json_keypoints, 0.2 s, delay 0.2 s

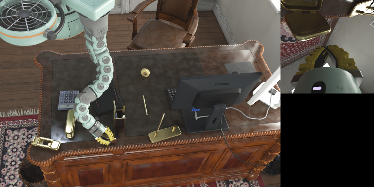R 530 -233 116, 77 17 -62, 23 83 51, 0. Camera 1015 -814 1503, -31 53 -79, 80 59 8
{"arm": {"points": [437.9, -254.2, 189.7, 527.7, -241.6, 110.4, 532.2, -225.0, 120.7]}}

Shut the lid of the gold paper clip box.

{"arm": {"points": [440.9, -250.9, 169.2, 531.3, -238.3, 90.5, 535.8, -221.4, 101.1]}}
